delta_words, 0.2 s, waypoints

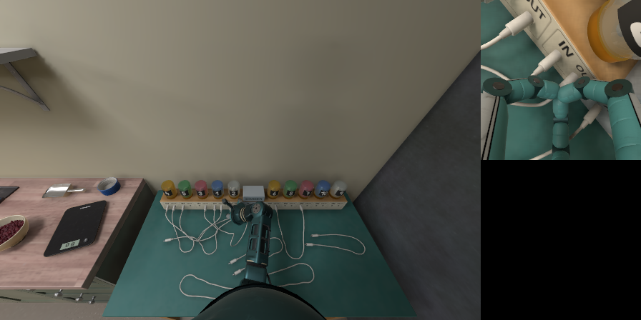R -16 761 442, -15 77 62, 92 -12 38, 0, tips 0 -10 138, 4 3 134, -9 5 138. Base. Head 17 43. Camera 801, 0 68 73, 100 0 0

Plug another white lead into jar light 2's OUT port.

R up 1 away 2 tipaway 0 open 20t500523479i478487475m528484468 E499500
